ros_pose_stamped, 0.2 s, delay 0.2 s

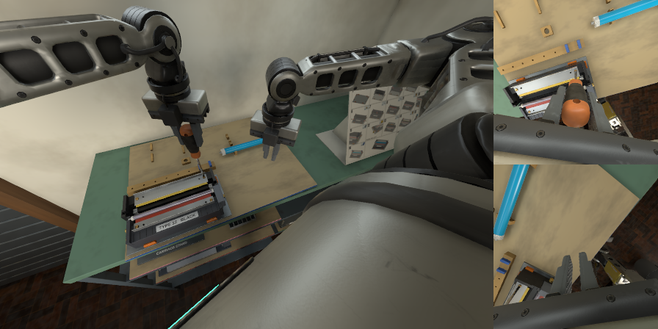R 310 -293 149, 1 0 -100, -86 -50 -1, 13. L 423 -121 220, 2 -1 -100, -72 -70 0, 33. Base. Head -38 51. Camera 99 -46 499, 50 -38 -78, -61 -79 0
right_pose: {position: {x: 0.3098, y: -0.2926, z: 0.1491}, orientation: {x: -0.867, y: 0.498, z: -0.002, w: 0.003}}
right_gripper: {position: 0.0127}
left_pose: {position: {x: 0.4232, y: -0.1212, z: 0.2200}, orientation: {x: 0.921, y: -0.390, z: 0.010, w: 0.002}}
left_gripper: {position: 0.0327}
base: {forward: 0.0000, left: 0.0000, turn_left: 0.000}
head: {pan: -0.656, tilt: 0.894}

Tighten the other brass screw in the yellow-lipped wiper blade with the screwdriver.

right_pose: {position: {x: 0.3198, y: -0.2783, z: 0.1558}, orientation: {x: -0.910, y: 0.412, z: 0.021, w: 0.039}}
right_gripper: {position: 0.0457}
left_pose: {position: {x: 0.4238, y: -0.1202, z: 0.2220}, orientation: {x: 0.937, y: -0.350, z: 0.010, w: 0.002}}
left_gripper: {position: 0.0003}
